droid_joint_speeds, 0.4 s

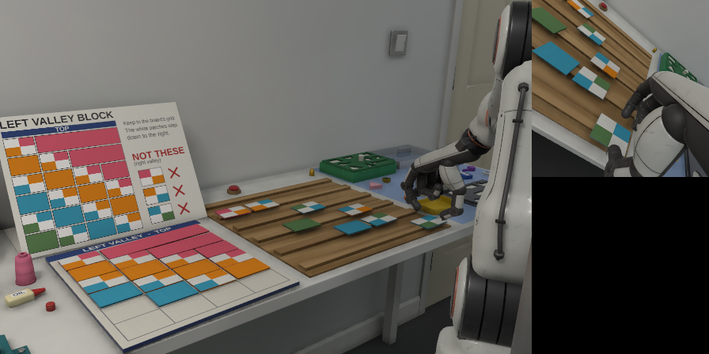R joints 59 5 113 26 57 -98, 422 -366 36, -1 0 -100, 100 -1 -1, 34, tips 22 28 161, 22 105 162, 9 62 106, -14 57 93, -30 55 85. Torso joints 316. Base. Camera -243 666 479, 75 -60 -30, -62 -78 2

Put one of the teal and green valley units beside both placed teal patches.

[-0.01, 0.02, 0.01, 0.00, -0.04, 0.04, 0.75, 0.000, 0.000, 0.000, 0.000, 0.000, 0.000, 0.000, 0.000, 0.000, 0.000, 0.000, 0.000, 0.000, 0.000, 0.000, 0.000, 0.000, 0.000, 0.000]
